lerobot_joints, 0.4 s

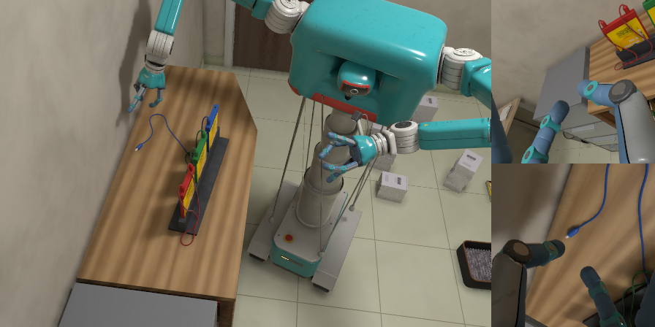R joints 86 108 -108 110 84 -53 -67, 379 -587 161, 25 -18 -95, 5 98 -17, 25, tips 0 -19 123, 96 0 108, 0 19 123, -94 0 111. L joints 102 60 -106 128 -17 -35 -147, 476 34 325, 62 -75 -21, -77 -64 0, 16, tips 0 15 123, 96 0 108, 0 -15 123, -96 0 108. Torso joints 528. Base. Camera 1236 119 1196, -58 -23 -78, -44 90 6
{"right_j1.pos": 86.1, "right_j2.pos": 108.3, "right_j3.pos": -107.9, "right_j4.pos": 109.5, "right_j5.pos": 83.5, "right_j6.pos": -53.2, "right_j7.pos": -66.6, "right_grip.pos": 20, "right_thumb_x.pos": 0.0, "right_thumb_y.pos": -19.4, "right_thumb_z.pos": 123.0, "right_index_x.pos": 96.2, "right_index_y.pos": 0.0, "right_index_z.pos": 108.1, "right_middle_x.pos": 0.0, "right_middle_y.pos": 19.1, "right_middle_z.pos": 123.4, "right_ring_x.pos": -93.7, "right_ring_y.pos": 0.0, "right_ring_z.pos": 110.8, "left_j1.pos": 102.1, "left_j2.pos": 59.9, "left_j3.pos": -105.6, "left_j4.pos": 128.4, "left_j5.pos": -16.7, "left_j6.pos": -35.2, "left_j7.pos": -147.2, "left_grip.pos": 13, "left_thumb_x.pos": 0.0, "left_thumb_y.pos": 14.7, "left_thumb_z.pos": 123.0, "left_index_x.pos": 96.5, "left_index_y.pos": 0.0, "left_index_z.pos": 108.3, "left_middle_x.pos": 0.0, "left_middle_y.pos": -14.6, "left_middle_z.pos": 122.9, "left_ring_x.pos": -96.2, "left_ring_y.pos": 0.0, "left_ring_z.pos": 108.3, "t1.pos": 527.6, "forward.pos": 0.0, "left.pos": 0.0, "turn_left.pos": 0.0}

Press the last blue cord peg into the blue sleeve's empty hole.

{"right_j1.pos": 86.9, "right_j2.pos": 91.2, "right_j3.pos": -112.2, "right_j4.pos": 85.3, "right_j5.pos": 105.3, "right_j6.pos": -56.4, "right_j7.pos": -81.1, "right_grip.pos": 20, "right_thumb_x.pos": 0.0, "right_thumb_y.pos": -19.4, "right_thumb_z.pos": 123.1, "right_index_x.pos": 96.2, "right_index_y.pos": 0.0, "right_index_z.pos": 108.1, "right_middle_x.pos": 0.0, "right_middle_y.pos": 19.7, "right_middle_z.pos": 123.5, "right_ring_x.pos": -96.7, "right_ring_y.pos": 0.0, "right_ring_z.pos": 108.1, "left_j1.pos": 102.2, "left_j2.pos": 59.8, "left_j3.pos": -105.7, "left_j4.pos": 128.4, "left_j5.pos": -16.5, "left_j6.pos": -35.2, "left_j7.pos": -147.3, "left_grip.pos": 13, "left_thumb_x.pos": 0.0, "left_thumb_y.pos": 15.0, "left_thumb_z.pos": 122.9, "left_index_x.pos": 95.9, "left_index_y.pos": 0.0, "left_index_z.pos": 108.4, "left_middle_x.pos": 0.0, "left_middle_y.pos": -14.9, "left_middle_z.pos": 123.0, "left_ring_x.pos": -96.3, "left_ring_y.pos": 0.0, "left_ring_z.pos": 108.5, "t1.pos": 527.1, "forward.pos": -0.1, "left.pos": 0.0, "turn_left.pos": 0.0}
